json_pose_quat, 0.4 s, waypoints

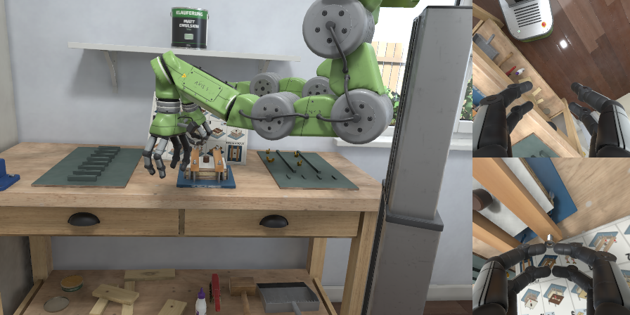R 607 -332 982, -7 -37 -93, 98 -18 0, 9, tips 18 -14 131, 18 11 130, -18 8 128, -18 -8 129. L 482 127 1024, 0 -1 -100, 25 97 -1, 60, tips 18 38 147, 18 -38 147, -18 -38 146, -18 38 146. Base. Camera 20 953 1323, 30 -91 -27, -94 -33 6
{"right": {"position": [0.607, -0.332, 0.982], "rotation": [0.123, 0.752, 0.630, -0.146], "gripper": 0.009, "thumb": [0.018, -0.014, 0.131], "index": [0.018, 0.011, 0.130], "middle": [-0.018, 0.008, 0.128], "ring": [-0.018, -0.008, 0.129]}, "left": {"position": [0.482, 0.127, 1.024], "rotation": [0.001, 0.125, 0.992, -0.003], "gripper": 0.060, "thumb": [0.018, 0.038, 0.147], "index": [0.018, -0.038, 0.147], "middle": [-0.018, -0.038, 0.146], "ring": [-0.018, 0.038, 0.146]}, "base": [0.000, 0.000, 0.000]}

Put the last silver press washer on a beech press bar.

{"right": {"position": [0.608, -0.332, 0.978], "rotation": [0.123, 0.753, 0.630, -0.146], "gripper": 0.000, "thumb": [0.018, -0.011, 0.129], "index": [0.018, 0.006, 0.128]}, "left": {"rotation": [0.002, 0.125, 0.992, -0.003], "index": [0.018, -0.038, 0.146]}}
